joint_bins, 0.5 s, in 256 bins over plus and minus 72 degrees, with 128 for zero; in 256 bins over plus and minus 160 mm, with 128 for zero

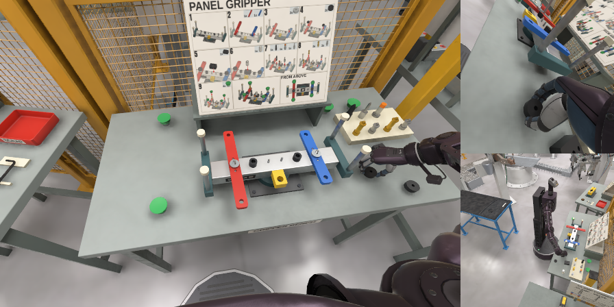R joints 54 67 -93 37 154 -65 -112, 400 -509 10, 0 0 -100, 58 82 0, 30, tips 12 17 104, 20 59 105, 5 60 105, -8 34 52, -17 33 47. Torso joints 724. Base. Head -8 55. Camera 122 -14 607, 57 -8 -82, -14 -99 0

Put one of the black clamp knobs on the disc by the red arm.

147 150 142 167 96 124 160 46 129 129 127 128 128 128 128 128 128 128 129 126 127 128 125 127 128 128 128 128 128
